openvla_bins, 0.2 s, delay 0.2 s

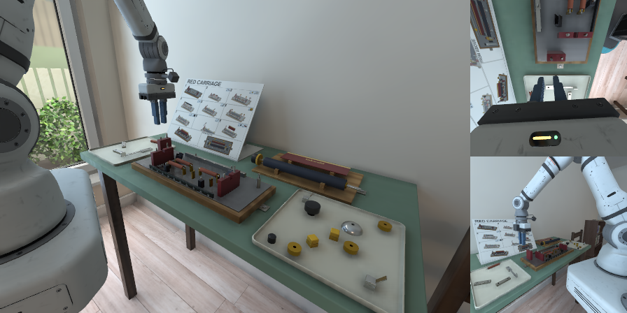R -257 -125 745, -4 93 37, -53 29 -80, 18. Base. Camera 307, 4 -93 -37

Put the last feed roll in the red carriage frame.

109 124 161 127 124 126 41 128 128 128
